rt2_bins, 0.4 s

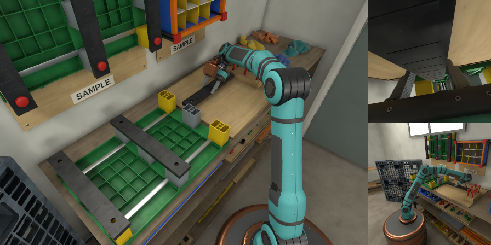R 758 -274 47, -8 72 -69, -99 -11 0, 59. Camera 88 510 788, 53 -48 -70, -67 -74 1

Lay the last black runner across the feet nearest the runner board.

0 99 162 190 128 129 70 144
